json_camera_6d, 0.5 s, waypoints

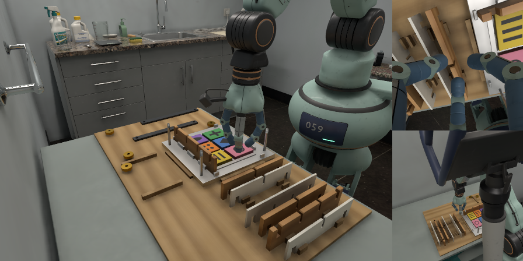R 106 29 614, 0 90 44, 28 -42 86, 27, tips 0 -22 146, 19 11 146, -18 11 146. Base. Camera 446, -1 -89 -46
{"arm": {"position": [0.106, 0.029, 0.614], "rotation": [-0.961, -0.127, 0.246, 0.276, -0.424, 0.863], "gripper": 0.027, "thumb": [0.000, -0.022, 0.146], "index": [0.019, 0.011, 0.146], "middle": [-0.018, 0.011, 0.146]}, "base": [0.000, 0.000, 0.000]}

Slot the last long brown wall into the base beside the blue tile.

{"arm": {"position": [0.189, 0.082, 0.539], "rotation": [-0.961, 0.134, -0.243, -0.277, -0.435, 0.857], "gripper": 0.028, "thumb": [0.000, -0.022, 0.146], "index": [0.019, 0.011, 0.146], "middle": [-0.018, 0.011, 0.146]}, "base": [0.000, 0.000, 0.000]}
